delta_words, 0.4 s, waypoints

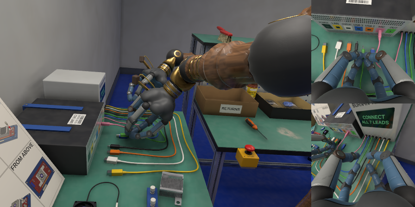R -46 394 927, -55 56 -62, 11 78 61, 36, tips 0 -28 179, 28 0 179, 0 27 179, -27 0 179. L -46 405 697, -62 78 -7, -63 -44 64, 6, tips 0 13 178, 12 0 178, 1 -13 178, -13 1 178. Camera 454, 3 39 92, 100 -8 0

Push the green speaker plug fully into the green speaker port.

R right 0 tipaway 1t500500500i500500500m500500500r500500500 L left 9 up 26 away 30 cw 1 tipleft 6 close 6t500498499i497500498m499504498r503499498
